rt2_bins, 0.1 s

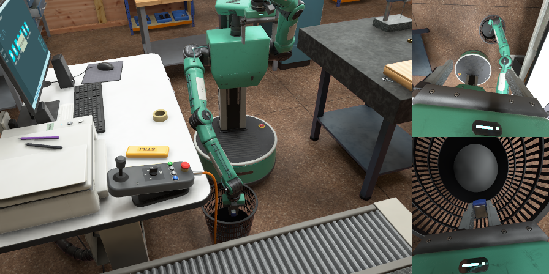R 682 -130 296, -7 0 -100, 9 100 0, 24. L 578 -11 1190, 0 0 -100, 0 -100 0, 110. Camera 1885 -340 1724, -79 6 -60, 11 99 -5

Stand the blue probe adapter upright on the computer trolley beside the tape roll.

0 138 135 143 126 128 128 254 128 128 128 128 128 128 0
